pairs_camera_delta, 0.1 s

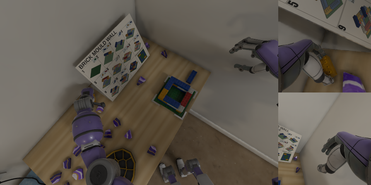R 330 -116 431, -23 -20 95, -36 -89 -27, 39, tips 15 20 124, 24 74 125, 6 74 126, -10 40 66. L -292 39 794, -18 39 90, 23 91 -35, 63, tips 15 -7 125, 23 -87 126, 7 -83 125, -10 -40 66. Base. Camera 769, -2 -35 -94

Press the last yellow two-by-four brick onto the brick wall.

R: position x=+0 y=+0 z=+0 grip=-1 thumb thumb_x=+0 thumb_y=+0 thumb_z=+0 index index_x=+0 index_y=+1 index_z=+0 ring ring_x=+0 ring_y=+0 ring_z=+0 | L: position x=+0 y=+0 z=+0 grip=-1 thumb thumb_x=+0 thumb_y=+1 thumb_z=+0 index index_x=+0 index_y=+5 index_z=+0 middle middle_x=+0 middle_y=-1 middle_z=+0 ring ring_x=+0 ring_y=-1 ring_z=-1 | base forward=+0 left=+0 turn_left=+0.0
